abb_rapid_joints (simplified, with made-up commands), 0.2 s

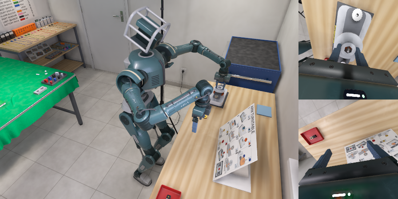R joints 90 44 -64 90 90 -116 46, 487 -251 316, 0 0 -100, 0 100 0, 110. L joints 78 71 -87 94 85 -83 -62, 445 417 112, -1 0 -100, 100 7 -1, 43. Torso joints 412. Base. Camera 669 -992 1037, -42 67 -61, 86 51 -3
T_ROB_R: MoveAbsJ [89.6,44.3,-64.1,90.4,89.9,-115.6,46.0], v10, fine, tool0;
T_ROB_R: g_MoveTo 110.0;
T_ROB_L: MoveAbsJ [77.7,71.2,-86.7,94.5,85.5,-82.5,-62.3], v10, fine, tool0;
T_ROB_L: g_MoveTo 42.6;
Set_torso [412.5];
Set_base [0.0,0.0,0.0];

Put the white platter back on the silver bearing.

T_ROB_L: MoveAbsJ [77.6,71.4,-86.5,94.8,85.4,-82.6,-65.7], v10, fine, tool0;
T_ROB_L: g_MoveTo 32.0;
Set_base [-0.1,-0.1,0.0];
